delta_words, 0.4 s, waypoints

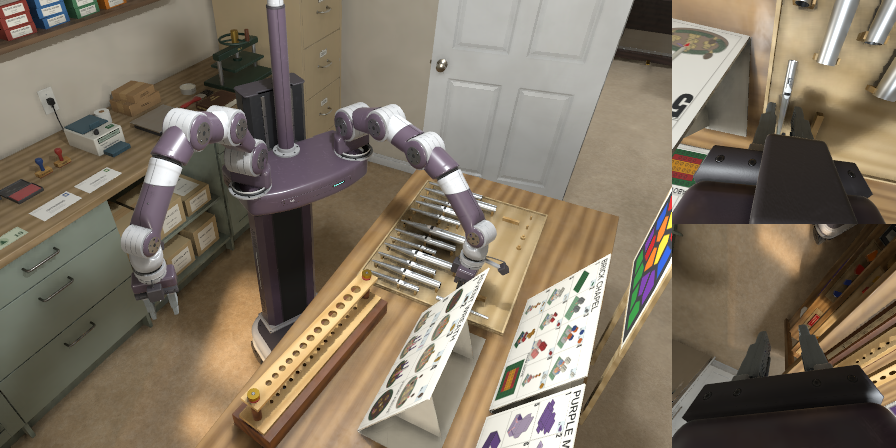R -421 929 803, 0 100 0, 96 0 30, 41. L 362 1082 993, -10 99 -5, 48 9 87, 24. Base. Camera 1147, 0 63 77, 100 0 0

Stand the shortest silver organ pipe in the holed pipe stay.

R right 0 L right 1 down 42 near 2 cw 1 B500500500
